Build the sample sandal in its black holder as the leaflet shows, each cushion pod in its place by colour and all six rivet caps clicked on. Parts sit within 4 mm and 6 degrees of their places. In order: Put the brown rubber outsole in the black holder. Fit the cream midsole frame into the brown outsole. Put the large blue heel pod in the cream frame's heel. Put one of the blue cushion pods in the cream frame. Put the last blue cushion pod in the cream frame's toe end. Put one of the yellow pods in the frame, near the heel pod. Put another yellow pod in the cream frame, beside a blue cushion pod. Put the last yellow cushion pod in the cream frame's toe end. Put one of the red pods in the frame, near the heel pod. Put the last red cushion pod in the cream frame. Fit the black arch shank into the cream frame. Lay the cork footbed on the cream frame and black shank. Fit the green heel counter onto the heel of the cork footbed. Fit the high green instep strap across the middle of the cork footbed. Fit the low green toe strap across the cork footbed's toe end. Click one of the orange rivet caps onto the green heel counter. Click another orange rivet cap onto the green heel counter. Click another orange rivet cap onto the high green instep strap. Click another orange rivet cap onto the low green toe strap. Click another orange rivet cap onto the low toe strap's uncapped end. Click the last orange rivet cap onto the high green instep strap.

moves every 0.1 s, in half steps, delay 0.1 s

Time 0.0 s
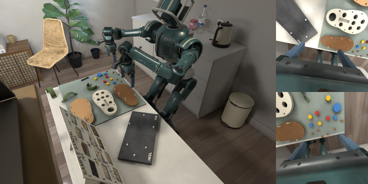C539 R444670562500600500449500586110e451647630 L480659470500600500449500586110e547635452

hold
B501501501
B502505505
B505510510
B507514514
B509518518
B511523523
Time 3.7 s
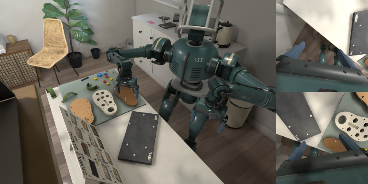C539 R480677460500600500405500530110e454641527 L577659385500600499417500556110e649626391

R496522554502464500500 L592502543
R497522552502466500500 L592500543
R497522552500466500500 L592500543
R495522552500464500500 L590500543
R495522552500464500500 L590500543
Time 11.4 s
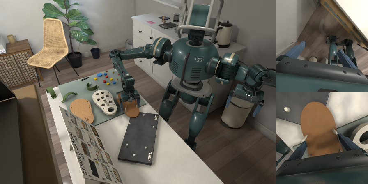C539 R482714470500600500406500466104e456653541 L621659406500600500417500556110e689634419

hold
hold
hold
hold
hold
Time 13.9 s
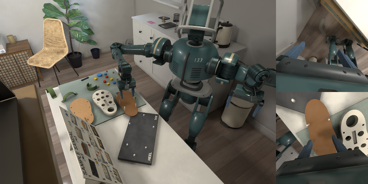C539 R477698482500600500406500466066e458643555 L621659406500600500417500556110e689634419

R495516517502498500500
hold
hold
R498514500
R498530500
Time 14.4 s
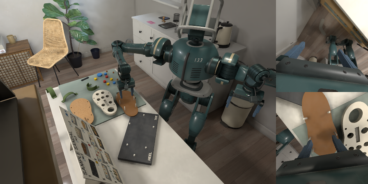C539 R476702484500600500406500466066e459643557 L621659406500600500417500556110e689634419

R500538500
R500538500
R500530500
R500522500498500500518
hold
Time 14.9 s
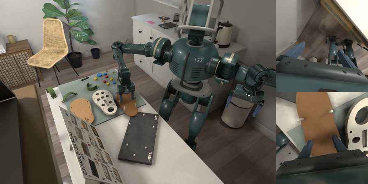C539 R476710484500600500406500466072e459645556 L621659406500600500417500556110e689634419

R500502500500500500500
R500500500
hold
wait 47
R500494500
R500488500
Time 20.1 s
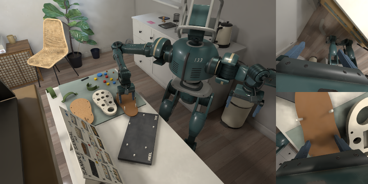C539 R476709484500600500406500466080e459645556 L621659406500600500417500556110e689634419

R500478500
R500476500
R500484500
hold
hold
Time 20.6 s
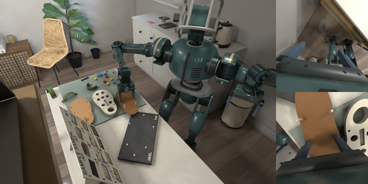C539 R476706484500600500406500466080e459644557 L621659406500600500417500556110e689634419

R500498500
R500494498
R504480487
R509468471500502500500
R518464446500510500500
R524468423500516500500e478520409
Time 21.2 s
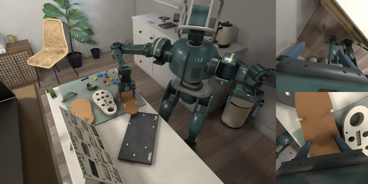C539 R479699475500600500404500470080e457646549 L621659406500600500417500556110e689634419

R530476410500522500500
R532482404500524500500
R532488404500526500500
R532492402500526500500
R534498402500526500500
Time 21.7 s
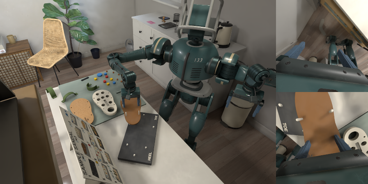C539 R487696451500600501400500492080e456652518 L621659406500600500417500556110e689634419

R534502402498526500500
R532506404498526500500
R529510406498524500500
R528518412498520500500
R526526423498514500500e537502431
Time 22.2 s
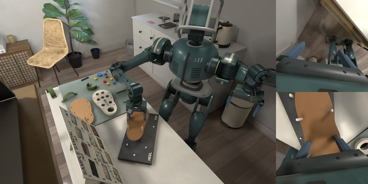C539 R497700423501600501401500516080e465655492 L621659406500600500417500556110e689634419

R517530448498508502500
R507528471498504502500
R502520488
hold
hold
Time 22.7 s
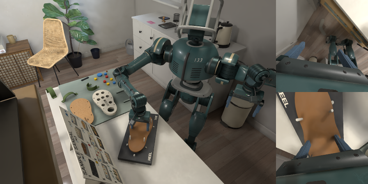C539 R499705417500600500402500519080e469656486 L621659406500600500417500556110e689634419

hold
R500506502
R500512502500500498500
R500514502
R498514500
R500514500
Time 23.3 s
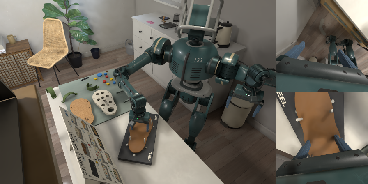C539 R498708417501600500402501519080e469658487 L621659406500600500417500556110e689634419

R500514500
R500508500
R500502500
hold
hold
R500500500500500500490
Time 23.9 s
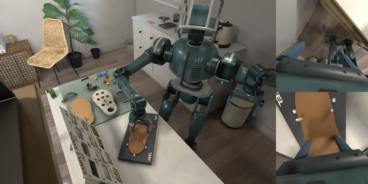C539 R498710417500600500402500519080e469659487 L621659406500600500417500556110e689634419

hold
hold
R500500500
R500486500
R500462500
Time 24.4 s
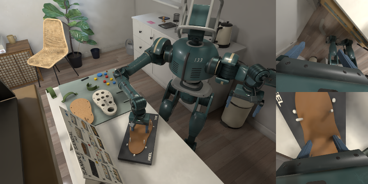C539 R498709417500600500402500519070e469658487 L621659406500600500417500556110e689634419

R490446512500498500500
R474450532500496498500
R454460551500492500500
R441472567500486500500
R435482576500482500500
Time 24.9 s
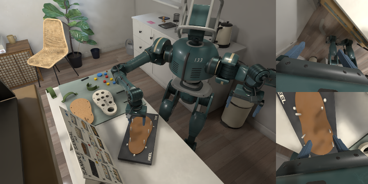C539 R489697428500600500401500513070e462653497 L621659406500600500417500556110e689634419

R433490579502478500500
R431492579502474500488e471482590
R431494579502474500500e477480591
R431498579500474500500e485486593
R433502579500474500500e492486592
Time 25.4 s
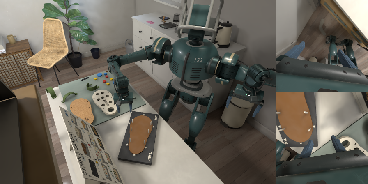C539 R470695449500600500401500489058e455650523 L621659406500600500417500556110e689634419

R431502579500474500500e498484591
R431504579502474500500e503482584
R431506579502474500500
R433508577500474500500
R433512577500474500500
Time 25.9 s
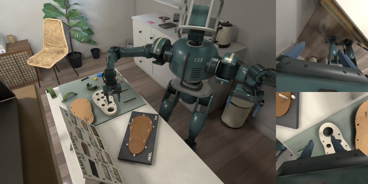C539 R453696469501600500406501467058e456645546 L621659406500600500417500556110e689634419

R431516579500476502500
R435520576500480502500
R441524569500484500500
R454528553500490500500
R470530533
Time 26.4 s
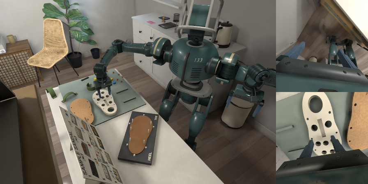C539 R435702490501600500414500449058e461641561 L621659406500600500417500556110e689634419

R485524518
R495512507
hold
hold
R500516498502498500500
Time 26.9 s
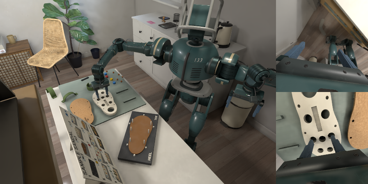C539 R432706493500600500414500449058e461640562 L621659406500600500417500556110e689634419

R500534498
R500536500
R500528500500500500514
R500516500
hold
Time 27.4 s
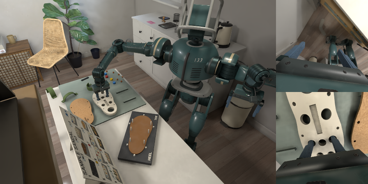C539 R433713492500600501414501449065e461642560 L621659406500600500417500556110e689634419

hold
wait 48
R500492500
R500482498
R508468489
R523460476498504502500
